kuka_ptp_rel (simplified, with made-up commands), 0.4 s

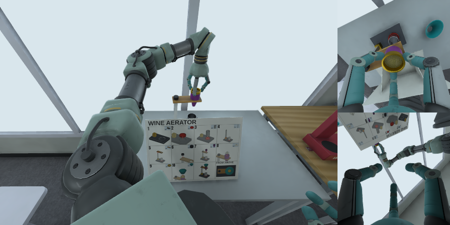R joints 30 38 -25 129 -84 58 90, 371 -25 304, 0 100 0, -61 0 79, 60, tips 0 -38 146, 33 19 146, -33 19 147. L joints 101 59 -90 70 -133 126 -57, 527 497 245, 1 1 -100, 92 -40 0, 48, tips 0 31 146, 28 -16 146, -28 -16 146. Torso joints 362. Base. Head 56 40. Camera 72 72 606, 42 64 -65, 83 -55 0

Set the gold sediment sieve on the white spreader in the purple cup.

R: GRIP(59.4)
L: PTP_REL {A1 -0.15, A2 -0.02, A3 0.08, A4 0.07, A5 0.04, A6 -0.12, A7 0.16}
L: GRIP(46.2)
L: SET_thumb({thumb_x 0.0, thumb_y 10.7, thumb_z 3.0})
L: SET_index({index_x 14.0, index_y -7.9, index_z 4.4})
L: SET_middle({middle_x -14.0, middle_y -8.4, middle_z 5.1})
